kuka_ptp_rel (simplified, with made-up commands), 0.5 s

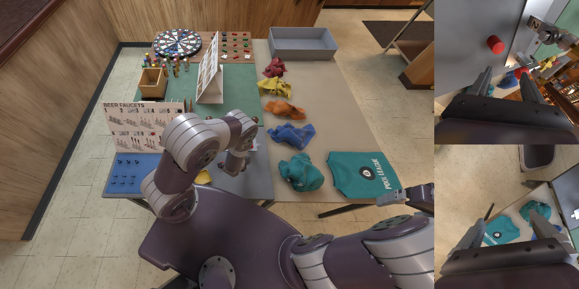R joints 43 23 0 116 0 41 -43, 323 -434 359, 0 0 -100, 0 100 0, 94. L joints -25 35 75 76 16 -49 -59, 429 69 95, 68 -9 -73, 69 40 60, 60. Torso joints 919. Base. Head 25 60. Camera 2 26 922, 45 21 -87, 42 -91 0

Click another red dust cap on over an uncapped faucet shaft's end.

R: PTP_REL {A1 0.07, A2 -0.04, A3 0.01, A4 0.05, A5 0.03, A6 -0.03, A7 -0.09}
L: PTP_REL {A1 8.04, A2 -1.17, A3 -0.58, A4 0.12, A5 -12.29, A6 11.04, A7 45.62}
